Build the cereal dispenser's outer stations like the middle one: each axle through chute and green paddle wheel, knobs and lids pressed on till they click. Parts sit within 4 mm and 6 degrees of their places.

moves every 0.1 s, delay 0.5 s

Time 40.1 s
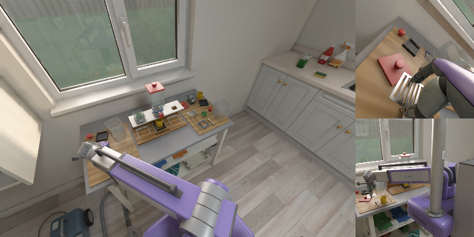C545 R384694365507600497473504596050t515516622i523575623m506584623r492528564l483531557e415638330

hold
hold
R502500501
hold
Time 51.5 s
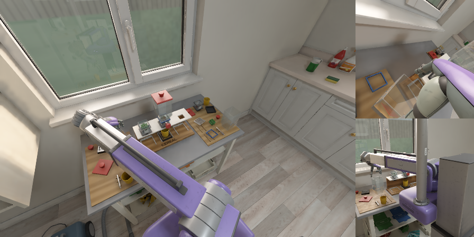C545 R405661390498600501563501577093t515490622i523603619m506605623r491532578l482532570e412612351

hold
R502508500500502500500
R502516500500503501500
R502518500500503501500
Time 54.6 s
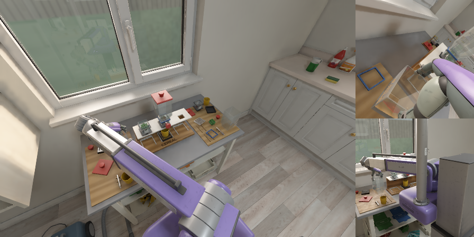C545 R405672390500600500572500570083t515501623i523600620m506598623r492529570l484530559e409621354

R502490494494465504500
R502493493496464504500
R503495492499464504500
R502498493502464504500
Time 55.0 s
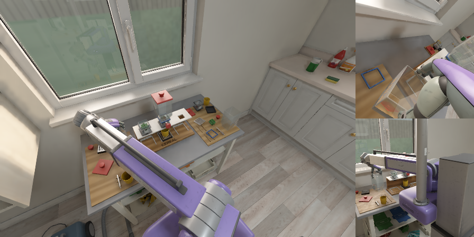C545 R405663389499600494562505578083t516501623i523600620m506598623r492529566l483531557e412612353

R502501492505464505500
R502503493508466505500
R503506494510470505500
R502510496509476504500t500540493m501476498r500500498
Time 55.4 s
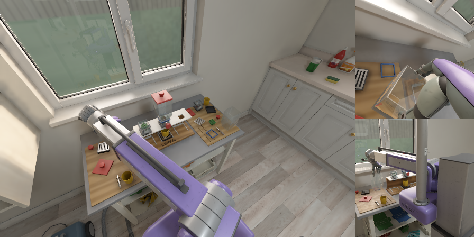C545 R405659387500599484520516597083t516501623i523600620m506598623r492529565l483531556e423607352

R502516498506485503500
R501519499
R501514500
hold
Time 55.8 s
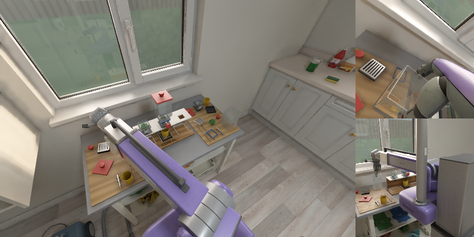C545 R406660384502599490473510596083t516501623i523600620m506598623r492529565l483531556e435609348

hold
hold
R502500500t503539493
R502502500500501500500
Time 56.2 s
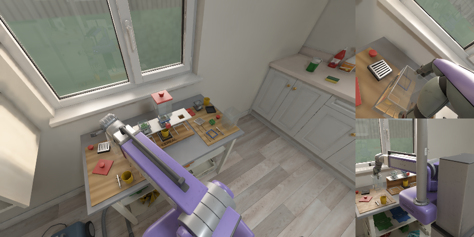C545 R406665384499600499451500587083t514501623i524600620m507598623r492528564l483531556e442615345

R502504499
R501505499500501501500
R501505499499501501500
R502505500
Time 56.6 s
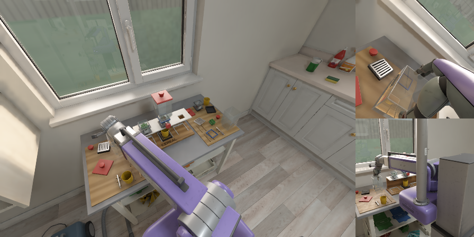C545 R406667384499600499451500587083t514501623i524600620m507598623r492528564l483531556e442617345

R502504500500501500500
R501504500500501500500
R501505500
R501505500
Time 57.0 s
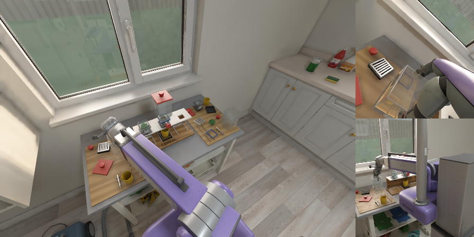C545 R406669383499600499452500588083t515501623i524600620m507598623r492528564l483531556e442618345

R502504500
R501499500
hold
hold
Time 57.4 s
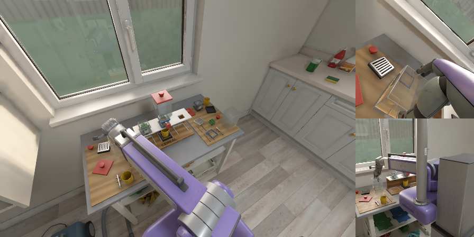C545 R406671383499600498454501589083t515501623i524600620m507598623r492528564l483531556e442620345

hold
hold
hold
R502499500500500501500t502533496i499485503m499478499
Rt501514500i499494502m500491501r500500499
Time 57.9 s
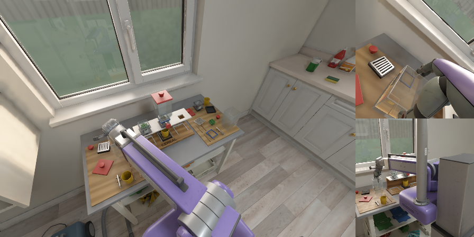C545 R406672384499600498454501589083t515501623i524600620m507598623r492528564l483531556e442621345

Rt500499500i500501500m500501500r500499500
Rr499500500
Rm500501500r500500499
Rt500501500m500501500r500501500
Rt500499500i500501500m500502500
R501498500t500495499m500505500r500500503l500500502
R501490500t500489499r499501507l499500505
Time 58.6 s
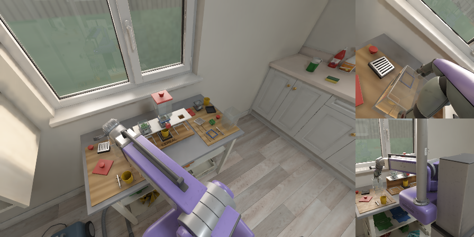C545 R406672384498600498454501589085t516500623i524601620m506599623r492528564l483531556e442621345

R501480499t500491499i500501500r499501505l499500510
R501475499t500495500r499502508l499501507
R501476500t499500500r500501503
R501485500t500501500r500501503l500501502
Rr500501504l500501505
R501499500
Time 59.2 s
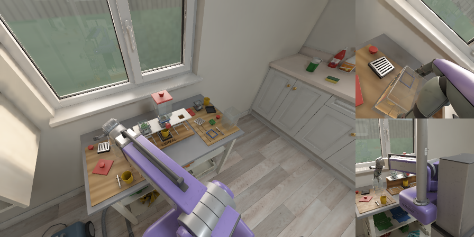C545 R406671384498600498454501589093t515494622i524603619m507604623r492529568l483531558e442620345

Rl500500504
hold
hold
R493495513498509501500t500503500i500498500m500498500
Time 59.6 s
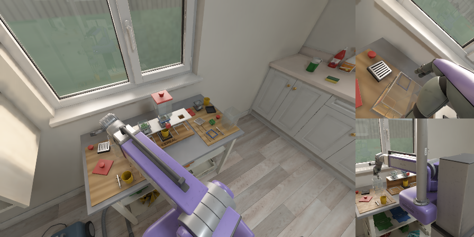C545 R406663383498600498454501589093t515490622i524603619m507605623r491530574l482532566e442613345

R484492526495518503500t500506500i500495501m500495500
R478494537493527505500t500506500i500493502m500492500
R478499540492531505500t500506500i500493502m500495500
R482507539493534504500t500506500m500495500
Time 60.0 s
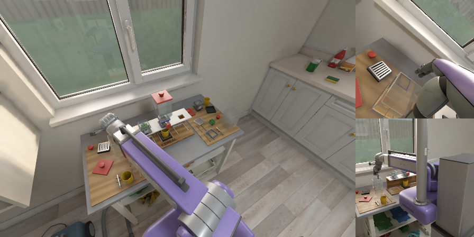C545 R406663383498600498454501589093t515490622i524603619m507605623r491531578l482532570e442613345

R486514536494534502500t500503500i500496501m500499500
R491523531495535500500t500503500i500499501m500496500
R494530528495535499500
R498537523497535497500m500498500
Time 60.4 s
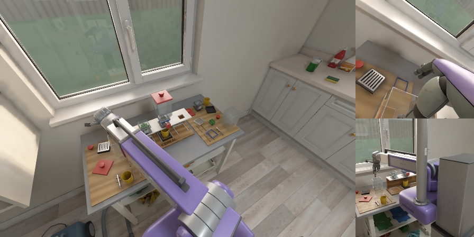C545 R399661393492599492478506597088t515495622i524598621m506599623r491531578l481532570e434611352

R501542520498535496500
R504547515500535494500
R506551511501534492500
R505550506503532489500
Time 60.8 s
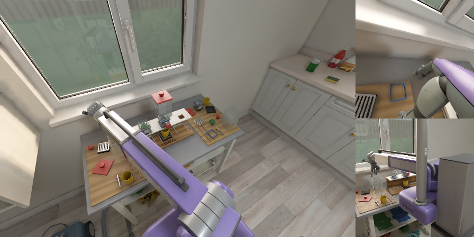C545 R394670408485598489529515595079t515500622i524594622m506595623r491531578l481532570e416617369

R503547502504530488500
R500537499504521491500
R499528499502512495500
R501514499
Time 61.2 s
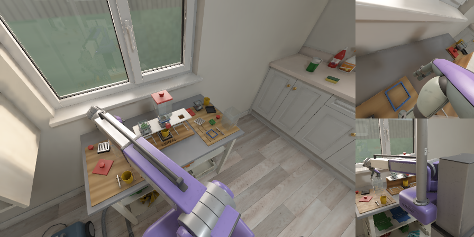C545 R394685414487599493565514575078t515501622i524594622m506594623r491531578l481532570e406627377

hold
hold
R501499500
hold
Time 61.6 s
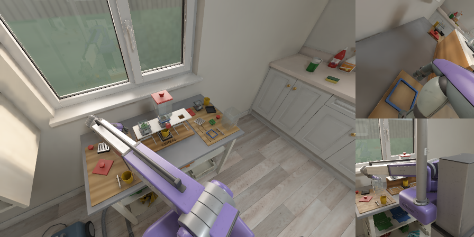C545 R395703415499600500587501548078t515501622i524594622m506594623r491531578l481532570e393646382

R501503500
R501508500
R501511500501500499500
R501510500
R501506500
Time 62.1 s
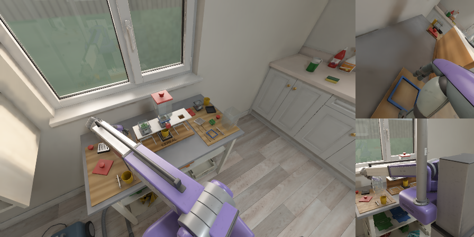C545 R395705415500600500588500547078t515501622i524594622m506594623r491531578l481532570e391650383

R501503500
hold
hold
R501500499t500503500i500497501m500497500
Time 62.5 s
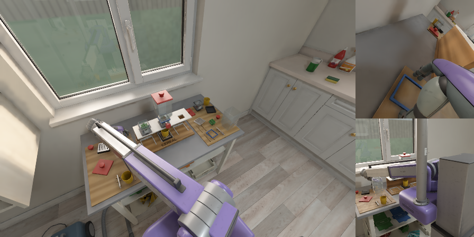C545 R395709415501600501588499547078t515501622i524594622m506594623r491531578l481532570e391653383

R501499499t500505500i500495501m500495500
Ri500495501m500495500
Rt500505500i500495500m500495500
Ri500497500
Rt500504500
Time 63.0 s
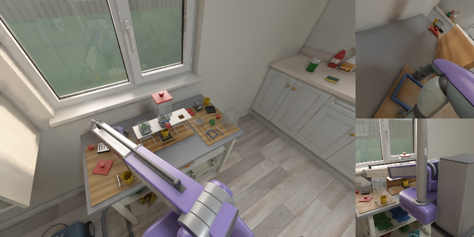C545 R395710415500600501588499547078t515501622i524594622m506594623r491531578l481532570e391654383

Ri500498500m500498500r500500499l501500500
Rt500504500i500497500m500497500r500499497l501500498
Rr500499496l501500497
Rt500504500i500497500m500497500r500499496l501499497
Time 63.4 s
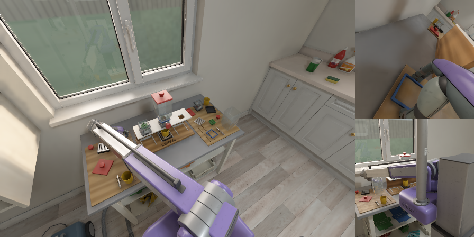C545 R395710415501600501588499547067t515505622i524587623m506588623r491531578l481532570e391654383

Rr500499496l501500498
Ri500498500m500498500
Ri500498500m500498500
Ri500498500m500498500r500500499
R502498500i500498500m500498500r500501500l500500501
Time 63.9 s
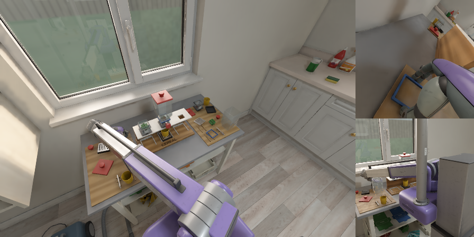C545 R395710415501600501588499547062t516508622i524585623m506585623r491531576l482532568e391654383

R502495500t499502500i500498500l500500502
R501491500t499502500m500498500r500500501
R501486500i500498500
R502481500t500502500
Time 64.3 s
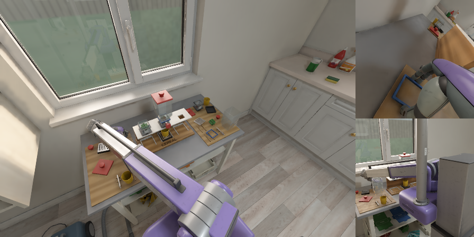C545 R395710415501600501588499547059t516509622i524583623m506583623r492530573l482532566e391654383

R505469501500501500500
R510457502500503500500
R516448502500504500500l501501501
R520445501500505500500
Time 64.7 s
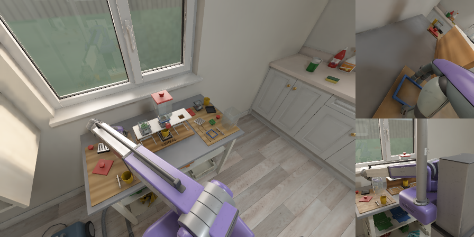C545 R395708415501600501588499547057t515511622i524582623m506582623r492531575l482531567e391653383

R524444499500505500500
R527445497500505500500
R531447495500505500500
R533449492500504500500
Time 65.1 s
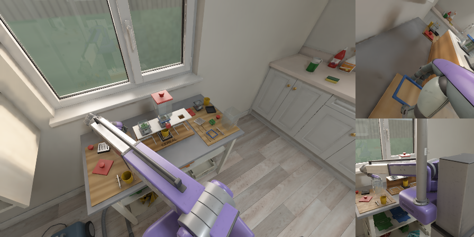C545 R398693416501600501590499544055t515511622i524581623m506582623r492530575l482531567e394639384

R536453489500503500500
R539454487500503500500
R543458485500502500500
R545462483500500501500
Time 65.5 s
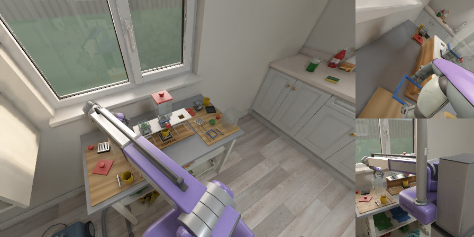C545 R406674415501600501592499539055t515511622i524581623m506582623r492530575l482532568e399625384

R549469482500498500500
R551478482500496500500
R548493484499491498500
R543507488499488498500
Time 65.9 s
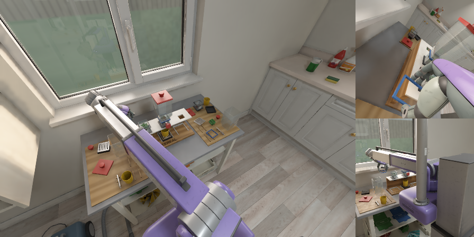C545 R420656411500600501594500535055t515511622i524581623m506582623r492530575l482532568e411609381

R528518494499491497500
R512520498
R502514500500499499500
R500506500
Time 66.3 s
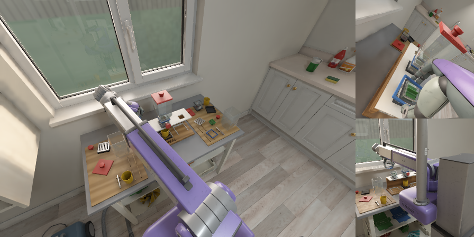C545 R438645404499600501592500538055t515511622i524581623m506582623r492530575l482532568e429599373

hold
hold
hold
R501504500502499503500
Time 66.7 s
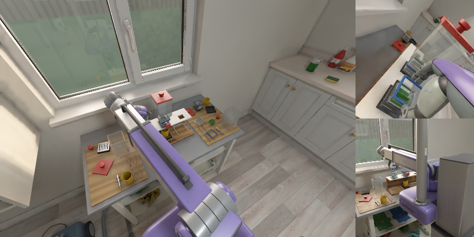C545 R447652402502600500588498547055t515511622i524581623m506582623r492530575l482532568e440605367

R502508500503498505500
R502509500503499504500
R502506500
R501504500
R501503500
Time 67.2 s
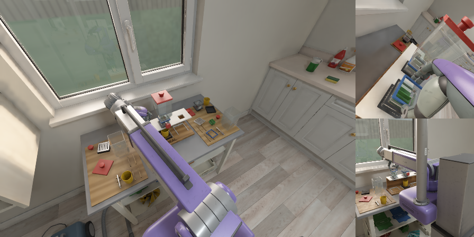C545 R447652402502600500588498548055t515511622i524581623m506582623r492530575l482532568e440605367

R501502500
hold
hold
hold
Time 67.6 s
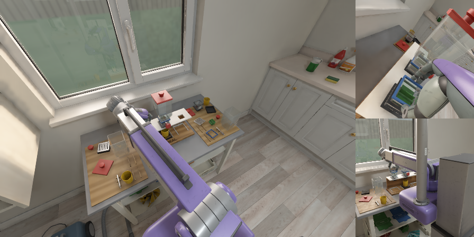C545 R447656402498600503587500549055t515512622i524581623m506582623r492530575l482532568e442607365

hold
R501500500
R501501500
hold
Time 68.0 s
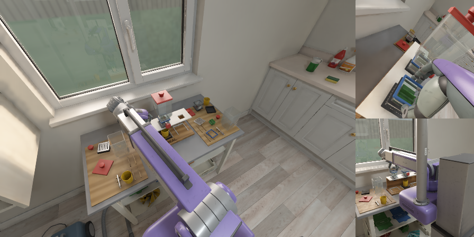C545 R447656402498600503587500549055t515512622i524581623m506582623r492530575l482532568e443608365

hold
hold
R500497499502499499500
R499495498504499498500
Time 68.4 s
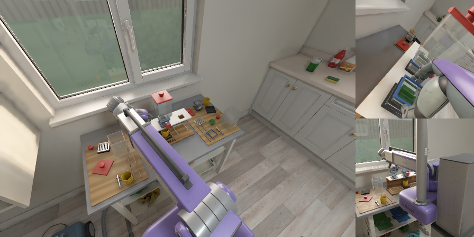C545 R447656402498600503587500549055t515512622i524581623m506582623r492530575l482532568e443608365

R498494496508500495500
R496495494511500492500
R495496493513500491500
R496497494513500491500
R497499496510500493500
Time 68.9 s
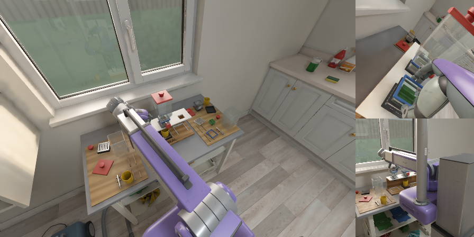C545 R447656402499600506587498549055t515512622i524581623m506582623r492530575l482532568e442608363

R498500497507500495500
R500503499
R501504499
R501503500
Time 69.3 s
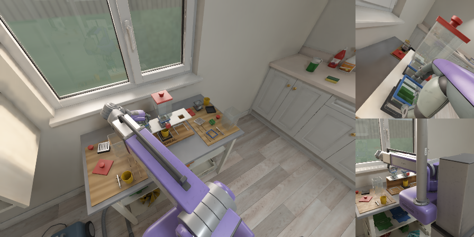C545 R446654401508598519586483548055t515512622i524581623m506582623r492530575l482532568e438611358

R501501501
R500499502
R500499502499500500500
R500499501497500499500
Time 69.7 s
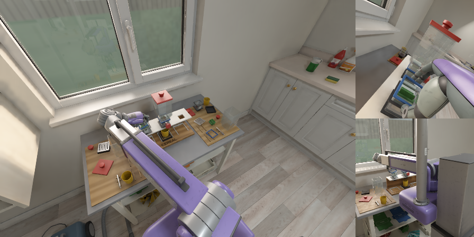C545 R445655400514595527585474546055t515512622i524581623m506582623r492530575l482532568e435615353

R501500501494501497500
R501500502493502496500
R501500502493502496500
R501500501
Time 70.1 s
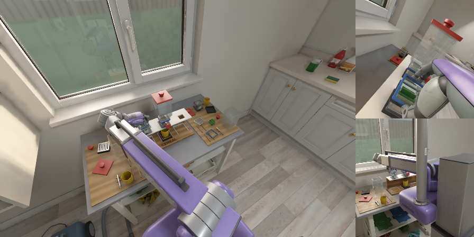C545 R445656400514595527585474546056t515511622i524582623m506582623r492530575l482532568e435616354

R501501501498501499500
hold
R501501500
hold
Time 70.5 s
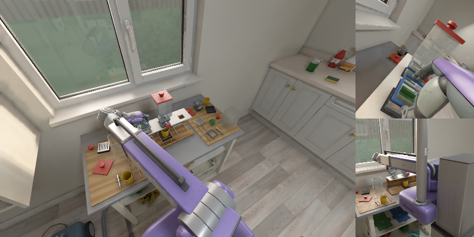C545 R445656401518596520585474547059t515510623i524583623m506583623r492530575l482532568e433615357

hold
hold
Rt500502499i500497500m500497499
Rt500501500i500499500m500499500
